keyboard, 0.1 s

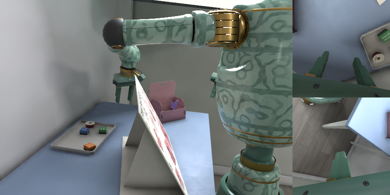R 403 387 1392, -35 91 -23, -76 -42 -49, 0. L -86 345 1109, -11 99 11, -79 -2 -61, 55. Base. Camera 467, 1 29 96, 100 -5 0

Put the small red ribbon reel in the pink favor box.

L> a23 f5 s11 k1 q1 l1
